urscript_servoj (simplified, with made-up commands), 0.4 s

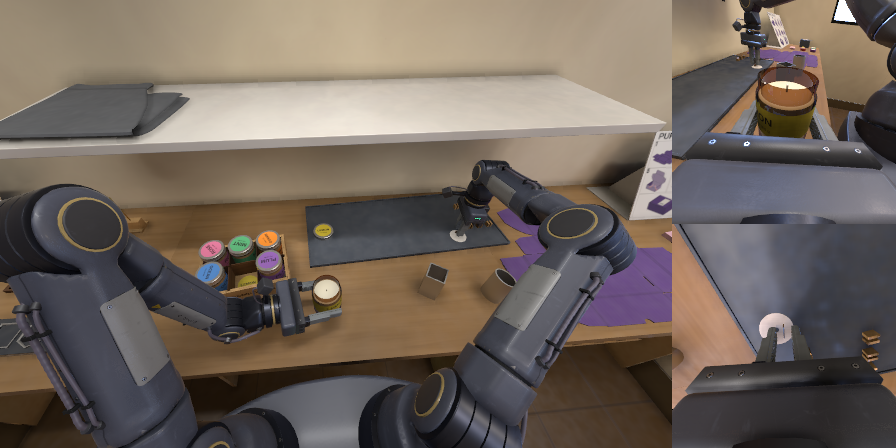R joints 41 46 30 59 -41 75 -88, 540 -494 30, 0 0 -100, 97 -24 0, 21. L joints -10 37 -9 140 100 67 2, 318 -37 104, 15 -98 -14, -99 -16 0, 66. Torso joints 420. Base. Head -8 46. Camera 52 -12 634, 68 -9 -73, -13 -99 0
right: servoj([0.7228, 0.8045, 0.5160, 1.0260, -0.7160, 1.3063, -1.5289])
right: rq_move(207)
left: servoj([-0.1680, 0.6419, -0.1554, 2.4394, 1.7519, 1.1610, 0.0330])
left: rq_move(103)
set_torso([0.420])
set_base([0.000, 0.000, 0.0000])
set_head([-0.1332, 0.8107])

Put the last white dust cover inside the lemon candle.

right: servoj([0.7236, 0.8066, 0.5149, 1.0306, -0.7166, 1.3015, -1.5274])
right: rq_move(255)
left: servoj([-0.1681, 0.6408, -0.1554, 2.4396, 1.7515, 1.1616, 0.0337])
left: rq_move(126)
set_head([-0.1307, 0.8106])
